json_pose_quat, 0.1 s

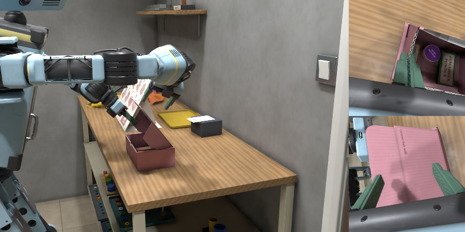R 525 -30 241, -34 57 -75, 92 2 -40, 86. L 458 102 134, 68 2 -74, 7 -100 4, 2. Base. Camera 216 -1397 572, 26 93 -27, 96 -27 -2
{"right": {"position": [0.525, -0.030, 0.241], "rotation": [0.348, -0.696, -0.625, -0.068], "gripper": 0.086}, "left": {"position": [0.458, 0.102, 0.134], "rotation": [0.004, 0.931, 0.041, 0.363], "gripper": 0.002}, "base": [0.000, 0.000, 0.000]}

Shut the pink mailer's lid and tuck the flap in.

{"right": {"position": [0.513, -0.018, 0.230], "rotation": [0.348, -0.695, -0.626, -0.067]}, "left": {"position": [0.459, 0.103, 0.133], "rotation": [0.004, 0.930, 0.038, 0.364], "gripper": 0.016}}
